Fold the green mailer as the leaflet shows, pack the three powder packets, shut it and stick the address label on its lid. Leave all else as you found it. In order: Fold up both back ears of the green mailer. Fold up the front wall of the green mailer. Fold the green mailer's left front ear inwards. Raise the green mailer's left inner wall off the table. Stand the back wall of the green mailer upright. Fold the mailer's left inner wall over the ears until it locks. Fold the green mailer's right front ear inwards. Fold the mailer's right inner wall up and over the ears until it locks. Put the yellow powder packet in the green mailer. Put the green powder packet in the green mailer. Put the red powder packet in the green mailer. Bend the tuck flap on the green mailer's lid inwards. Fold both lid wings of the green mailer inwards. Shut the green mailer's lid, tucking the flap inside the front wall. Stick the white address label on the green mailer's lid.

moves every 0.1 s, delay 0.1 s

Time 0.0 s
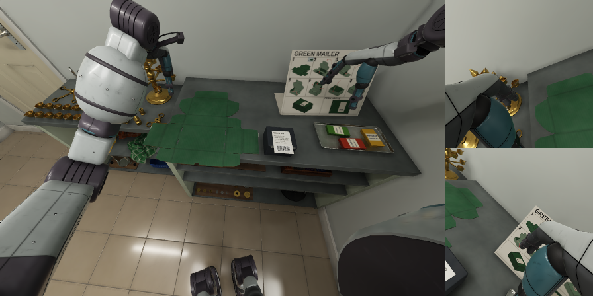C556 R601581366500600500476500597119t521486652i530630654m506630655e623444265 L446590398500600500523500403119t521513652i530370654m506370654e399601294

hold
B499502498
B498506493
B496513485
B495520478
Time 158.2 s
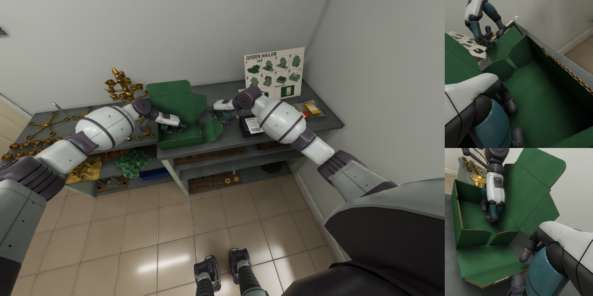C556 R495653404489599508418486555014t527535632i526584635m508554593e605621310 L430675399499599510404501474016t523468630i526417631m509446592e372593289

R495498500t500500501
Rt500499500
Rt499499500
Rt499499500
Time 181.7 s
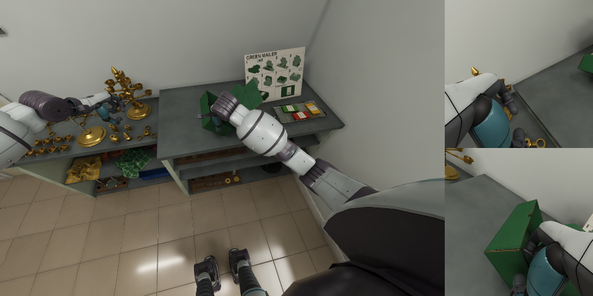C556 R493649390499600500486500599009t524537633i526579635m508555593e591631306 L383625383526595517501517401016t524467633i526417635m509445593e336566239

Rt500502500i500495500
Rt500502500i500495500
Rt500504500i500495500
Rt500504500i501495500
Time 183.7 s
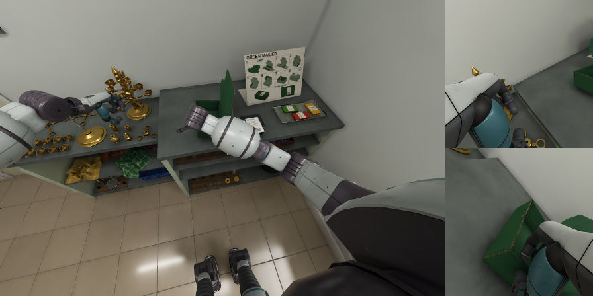C556 R481659388529596504485500599000t525543633i529568635m508554580e574630314 L383625383526595517501517401016t524467633i526417635m509445593e336566239

R495506499501500496500
hold
hold
R500500500
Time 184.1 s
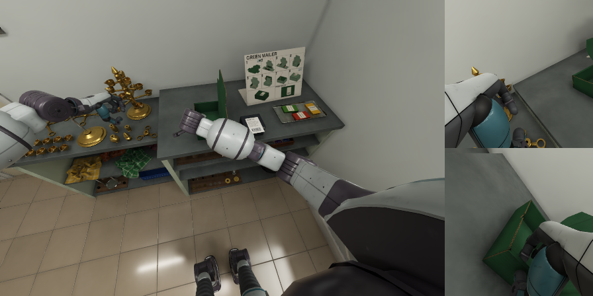C556 R479661388534594505485500599000t525543633i529568635m508556578e570631315 L383626383526595517501517401016t524467633i526417635m509445593e336566239

Rt501511495i501489493
R501501499500496500500t501514494i501486492
R503500497500491500500
R505500495499487500500t501514493i500485491
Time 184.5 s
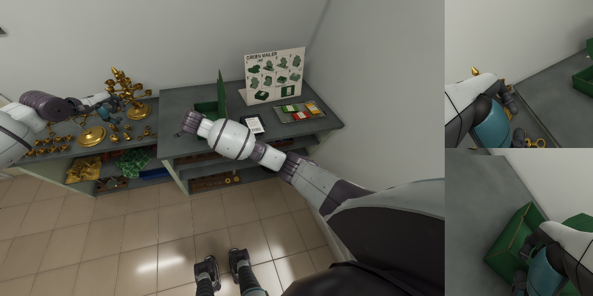C556 R480661387534594507481499598000t526543633i533568636m508556578e571630315 L383626383526595517501517401016t524467633i526417635m509445593e336566239

R506501494499485500500t501515493i496485490
R507501494499484500500
R506500494499483501500
R506500495499483500500e528490501
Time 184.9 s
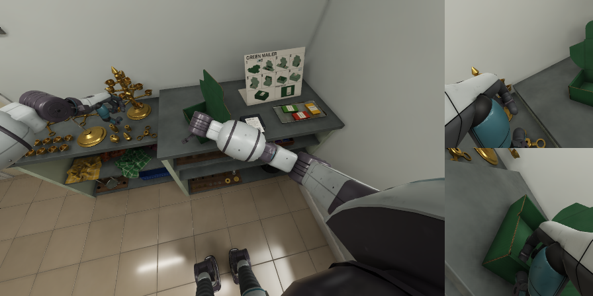C556 R482661385532594514460500592000t522544633i528568636m508556578e580629314 L383626383526595517501517401016t524467633i526417635m509445593e336566239

R506500497499484500500e526488502
R506500499499484500500e525489501
R505500499499484501500e523488501
R504500500499484501500
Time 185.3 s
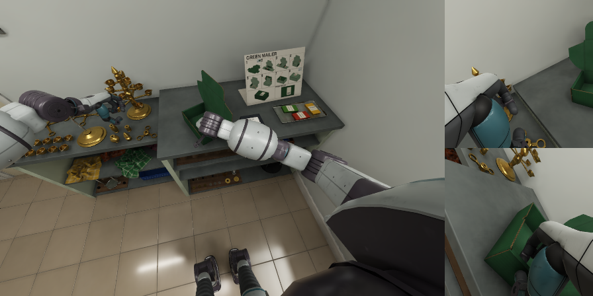C556 R484661384527594521438500579000t523543633i528568636m508556578e592625314 L383626383526595517501517401016t524467633i526417635m509445593e336566239

R504499501500483501500
R503500502500483500500
R502501502499483500500
R502500504499484501500t505515493i503485491
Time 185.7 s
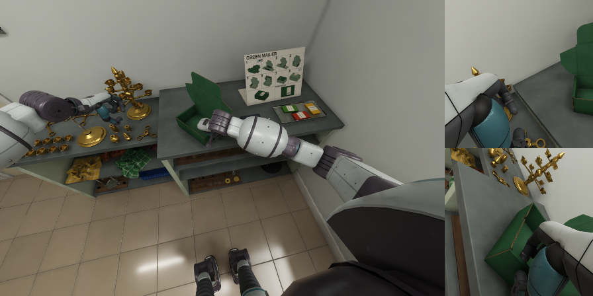C556 R485661385522594528421500561000t524543633i528568636m508556578e600619314 L383626383526595517501517401016t524467633i526417635m509445593e336566239

R501499505499484501500
R500499505499483501500
R499500505500483500500
R499501506500484500500
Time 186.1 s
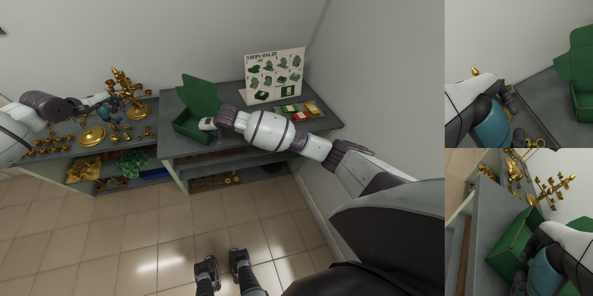C556 R485661386514594532408500540000t525543633i527568636m508556578e606613317 L383626383526595517501517401016t524467633i526417635m509445593e336566239

R497500506499484501500
R497500507499483501500
R495500507499483500500
R494500508499484500500
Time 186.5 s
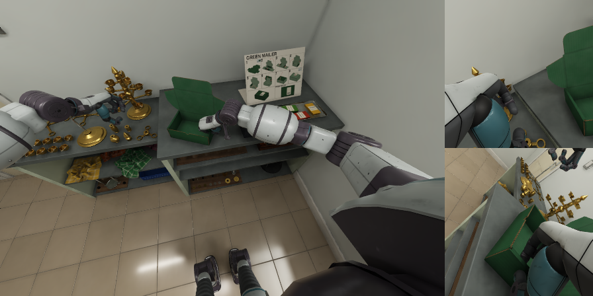C556 R483661389506594534401500516000t525543633i527568636m508556578e608607321 L383626383526595517501517401016t524467633i526417635m509445593e336566239

R493500508499484501500
R492500507499483501500e494487514
R492500508500484500500e491488514
R493500507500486500500
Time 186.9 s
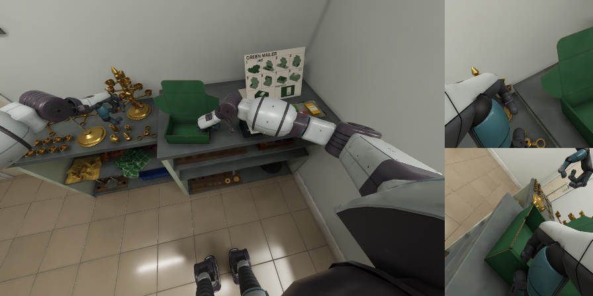C556 R479661392497594534400500491000t525543633i527568636m508556578e606601326 L383626383526595516501517401016t524467633i526417635m509445593e336566239

R494499505499489500500
R497501502499494500500
hold
hold
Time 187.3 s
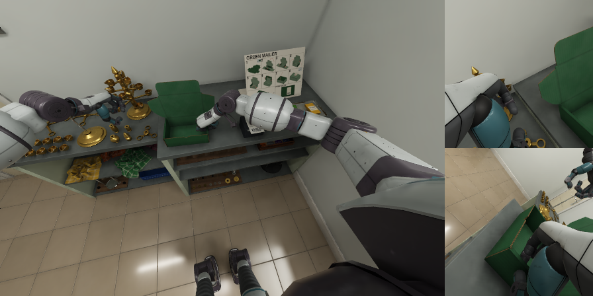C556 R477661394493594533402500478000t525543633i527568636m508556578e603599330 L383626383526595516501517401016t524467633i526417635m509445593e336566239

R500499500500498500500
R500500500500496500500
R500500500500495500500
R500500500500496500500t502512495i502489493
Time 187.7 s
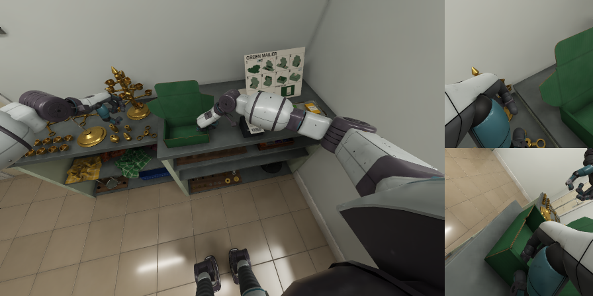C556 R477661394492594533403500475000t525543633i527568636m508556578e603599330 L383626383526595517501517401016t524467633i526417635m509445593e336566239

R500499500500497500500t501504499i501496498
Rt500499500i500501500
R500500500
Rt500499500
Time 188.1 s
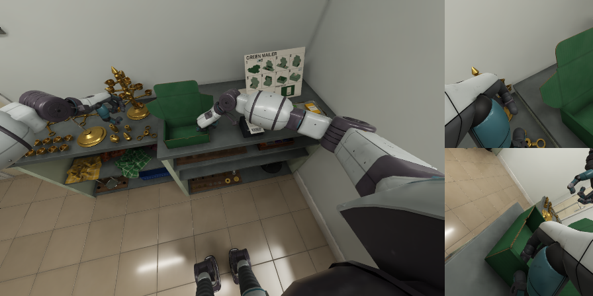C556 R477661394490594533404500471000t525542634i527569637m508556578e602599330 L383626383526595517501517401016t524467633i526417635m509445593e336566239

Rt500499499i500500499
Rt501497499i500503499
Rt500493500i499509499m500499504
Rt500490501i499513499m500498509
Rt499490502i498512500m500498509
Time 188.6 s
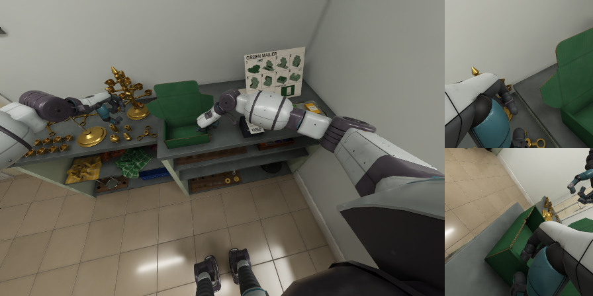C556 R477661394490594533404500471006t525538633i527573636m508556579e602599330 L383626383526595517501517401016t524467633i526417635m509445593e336566239

Rt499492500i498509500m500499509
Rt499497499i499505500m500500506
Rt500500499i500502500
Rt500502500
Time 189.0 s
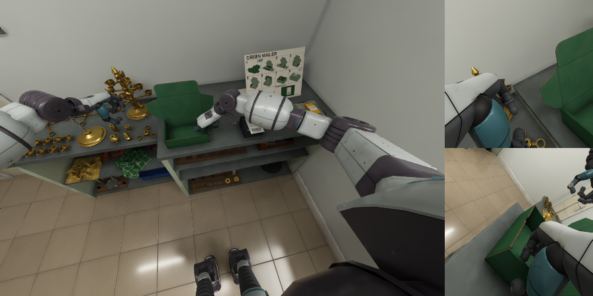C556 R477661394490594533404500471022t524528634i525586635m508554591e602599330 L383626383526595517501517401016t524467633i526417635m509445593e336566239

Rm500500501
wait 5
R500499500
R500493500
R500486500
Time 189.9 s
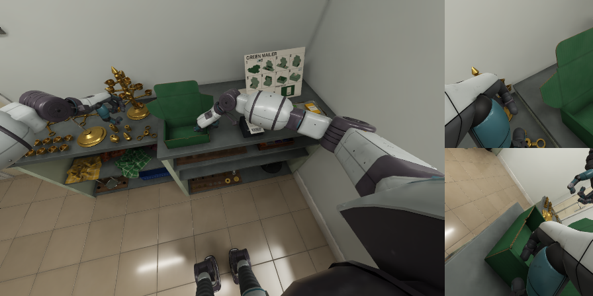C556 R477661394490594533404500471020t524530634i525587635m508554593e602599330 L383626383526595517501517401016t524467633i526417635m509445593e336566239

R500482500
R500483500
R500483500
R500484500
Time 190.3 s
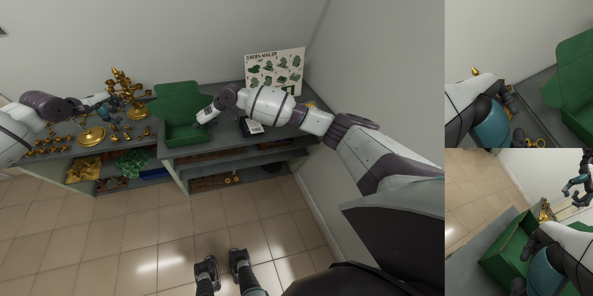C556 R477654394490594533404500471020t524530634i525587635m508554593e603596331 L383626383526595517501517401016t524467633i526417635m509445593e336566239

R500489501
hold
hold
hold
R509496501496507502500
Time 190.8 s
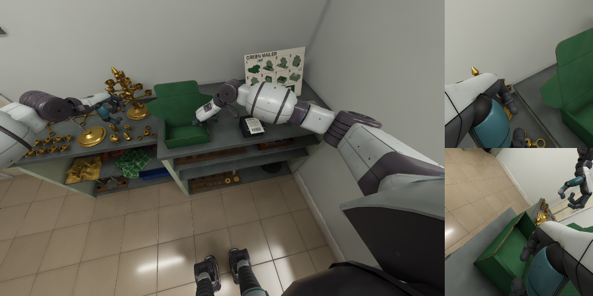C556 R477650394490594533404500471020t524530634i525587635m508554593e604595332 L383626383526595516501517401016t524467633i526417635m509445593e336566239

R519493503493514504500
R524491504492517504500e523494490
R524491503492516504500
R523490503491516504500
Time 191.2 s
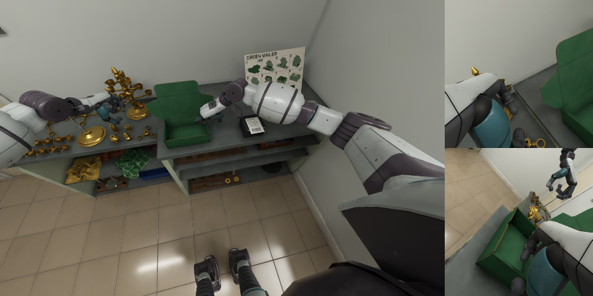C556 R484647395491596526401495488020t524530634i525587635m508554593e610594329 L383626383526595517501517401016t524467633i526417635m509445593e336566239

R522492503491516504500
R522491504492516504500
R523491504492516504500
R525492504492517504500
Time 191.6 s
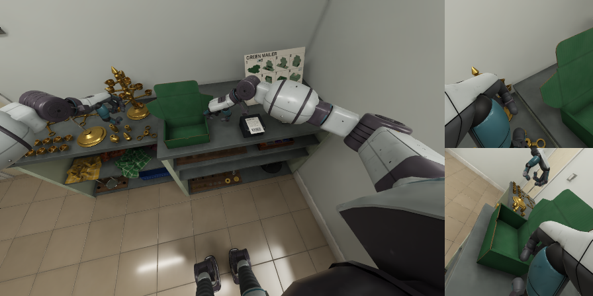C556 R494643396491598516402488513020t524530634i525587635m508554593e619592324 L383626383526595517501517401016t524467633i526417635m509445593e336566239

R525493504493517503500
R525493505494516503500
R525494505494517503500
R526496505495517502500
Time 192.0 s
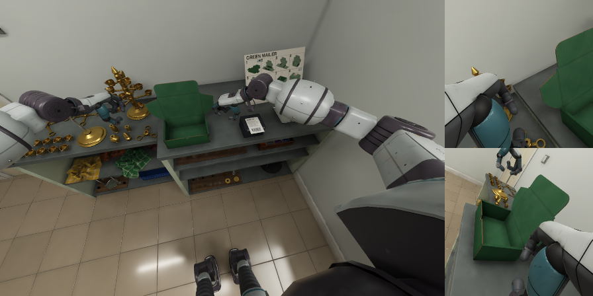C556 R504640397488599508409486539020t524530634i525587635m508554593e627589319 L383626383526595517501517401016t524467633i526417635m509445593e336566239

R528496507495517501500e518489489
R529497508496518501500
R528497508497518500500
R529499507497518499500
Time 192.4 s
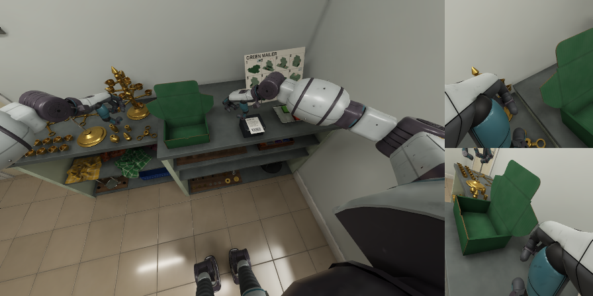C556 R516638400487599504423487562020t524530634i525587635m508554593e634585313 L383625383526595517501517401016t524467633i526417635m509445593e336566239

R530499509497518499500
R531500509498518499500
R532500509498518498500
R532500510499518498500
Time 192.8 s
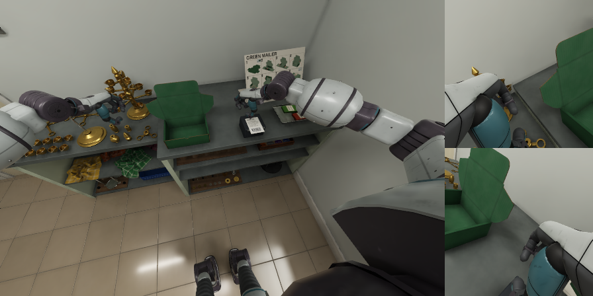C556 R529638403488599502442491581020t524530634i525587635m508554593e640583308 L383626383526595517501517401016t524467633i526417635m509445593e336566239

R531501510499519498500
R532502510499519497500
R532501511499519497500
R532502510499518497500e504496497
